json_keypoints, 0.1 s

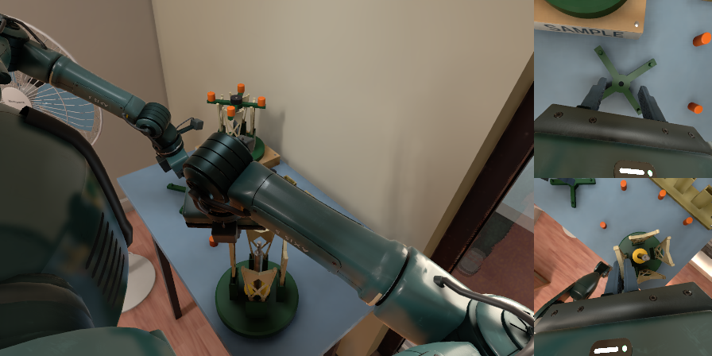R 319 37 1010, 25 29 -93, 76 -65 0, 5. L 412 358 854, 32 -6 -95, -18 -98 0, 56. Base. Camera 120 -270 1430, 51 58 -64, 77 -63 4
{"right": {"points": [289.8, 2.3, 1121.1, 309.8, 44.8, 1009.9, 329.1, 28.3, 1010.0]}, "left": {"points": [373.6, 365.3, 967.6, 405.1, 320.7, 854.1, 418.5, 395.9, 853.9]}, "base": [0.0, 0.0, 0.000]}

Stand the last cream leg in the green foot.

{"right": {"points": [289.8, 2.3, 1114.1, 311.7, 43.1, 1002.9, 327.2, 29.9, 1003.0]}, "left": {"points": [373.8, 365.2, 967.7, 405.3, 320.5, 854.3, 418.7, 395.7, 854.1]}, "base": [0.0, -0.1, 0.000]}
